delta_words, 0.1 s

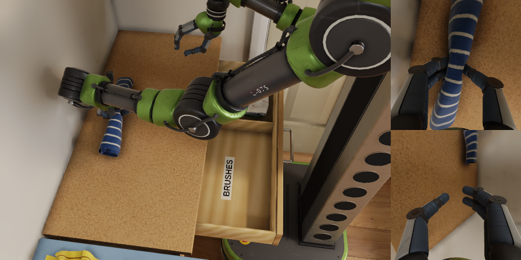R -63 831 894, -73 67 -15, -69 -72 10, 24, tips 0 -21 146, 12 20 147, -12 20 146. L -262 899 691, -10 94 34, 99 8 6, 14, tips 0 15 144, 12 -15 145, -12 -17 146. Base. Camera 1697, -2 82 57, 100 3 0

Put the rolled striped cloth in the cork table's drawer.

R right 0 close 1t500500500i500501500m500500500 L right 6 up 11 near 1 tipleft 2 close 14t500497500i500503500m500503500
